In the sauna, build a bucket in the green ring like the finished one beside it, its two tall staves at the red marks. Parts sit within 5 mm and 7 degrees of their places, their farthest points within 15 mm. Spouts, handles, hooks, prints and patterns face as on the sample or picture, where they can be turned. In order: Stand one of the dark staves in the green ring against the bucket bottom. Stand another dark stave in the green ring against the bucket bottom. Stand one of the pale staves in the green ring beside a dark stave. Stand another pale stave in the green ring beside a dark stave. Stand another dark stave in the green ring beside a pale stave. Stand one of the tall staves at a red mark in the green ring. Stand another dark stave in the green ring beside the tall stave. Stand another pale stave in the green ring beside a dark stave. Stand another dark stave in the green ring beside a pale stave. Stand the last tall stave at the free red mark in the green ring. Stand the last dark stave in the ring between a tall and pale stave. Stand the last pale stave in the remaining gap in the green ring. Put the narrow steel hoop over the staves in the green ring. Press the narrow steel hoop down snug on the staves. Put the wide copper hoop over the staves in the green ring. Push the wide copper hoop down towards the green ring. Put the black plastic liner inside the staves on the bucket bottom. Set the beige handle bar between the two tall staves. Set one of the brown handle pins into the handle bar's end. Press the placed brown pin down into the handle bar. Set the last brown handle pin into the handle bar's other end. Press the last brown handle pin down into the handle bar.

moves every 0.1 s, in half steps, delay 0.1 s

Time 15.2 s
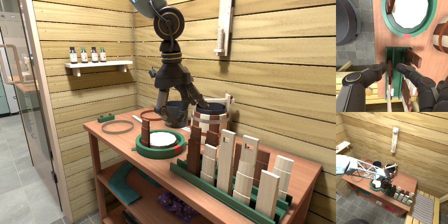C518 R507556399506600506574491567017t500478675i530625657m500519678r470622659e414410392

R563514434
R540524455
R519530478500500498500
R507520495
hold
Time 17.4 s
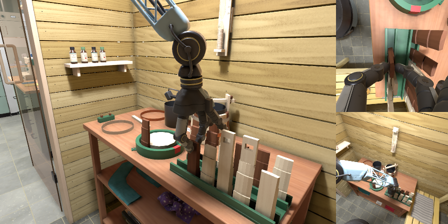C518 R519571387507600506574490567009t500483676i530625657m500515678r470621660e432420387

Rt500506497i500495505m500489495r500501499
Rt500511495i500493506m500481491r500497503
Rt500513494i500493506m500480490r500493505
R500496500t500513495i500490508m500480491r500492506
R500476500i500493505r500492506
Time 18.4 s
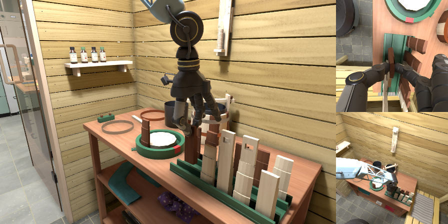C518 R516558393507599507568490573005t500484675i530603673m500513677r470607671e425415387

R458498603500458500500
R458500607500458500500
R455502609500458500500
R456502607500458500500
R456504607500456500500
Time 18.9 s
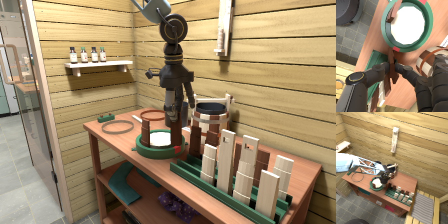C518 R505558420504599509536490593005t500484675i530604673m500513677r470602673e418413392

R456504607500456500500
R456502607502458500500e488512533
R456502605502458500500
R456502607502458500500
R459504599500460500500
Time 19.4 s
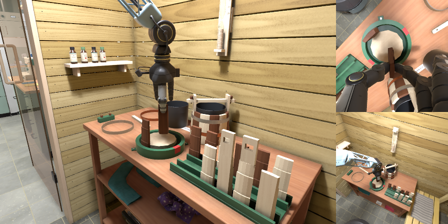C518 R494558447500599510498490599005t500484675i530604673m500513677r470602673e414415400

R470512577500470500500
R482518548502482500500
R491514519502492500500
hold
hold
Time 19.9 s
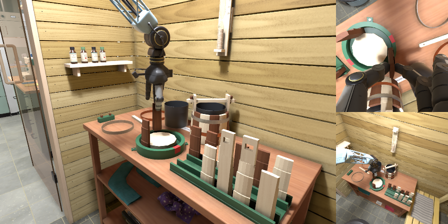C518 R488561461498599510479490597005t500484675i530604673m500513677r470602673e414420406

hold
R500500500
R498504502498500500500
R497506504496502499500
R497510504
R500510500
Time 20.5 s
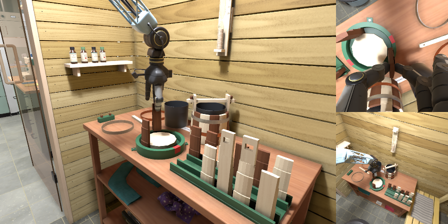C518 R488562462498600509479491597005t500484675i530604673m500513677r470602673e414420407

R501510494
R501508496
R500510498
R500510500
R500512500
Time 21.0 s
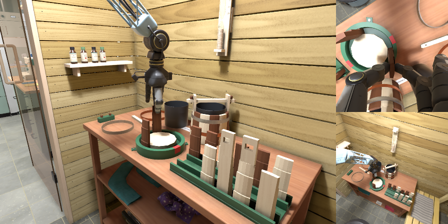C518 R488565461499600509480491598005t500484675i530604673m500513677r470602673e414421408

R498510500
R498510498
R500510498
R500512500
R500512502
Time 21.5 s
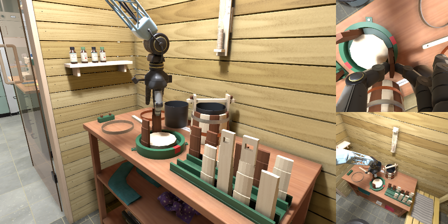C518 R488568461499600508480491598005t500484675i530604673m500513677r470602673e415423408

R500510500
R500508500
R500506500
hold
hold
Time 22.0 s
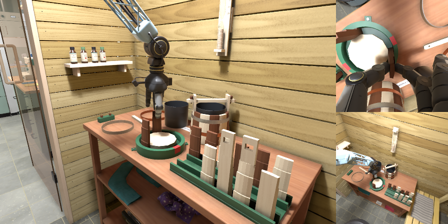C518 R488570461499600509480491598005t500484675i530604673m500513677r470602673e416424409

Rt500510496i500503498m500485494r500499500
Rt500503499i500501499m500495498
Rt500499500i500501500m500501500r500501500
hold
Rt500499500i500502499
Rt500499500m500500499
Rt500497500i500501500m500503500r500501499
Rt500497500i500501499r500501499
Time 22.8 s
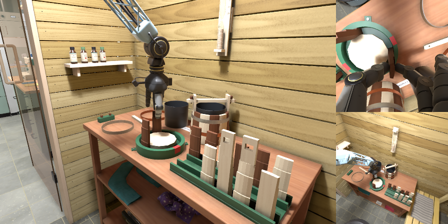C518 R488570461499600508480491598010t500482675i530605672m500515677r470603674e416424409

hold
Ri500508495m500502500r500511493
R500496500t500499500i500516489r500515489
R500480500t500499500i500514490r500515489
R500458498i500515489r500509492
